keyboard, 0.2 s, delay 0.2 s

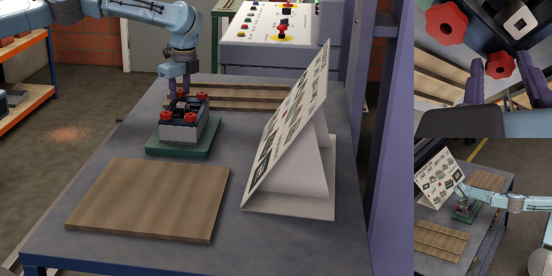R -60 516 1399, 0 100 1, -71 1 -71, 37. Base. Camera 615, 0 43 90, 100 0 0

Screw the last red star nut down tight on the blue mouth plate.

> a8 w1 q24
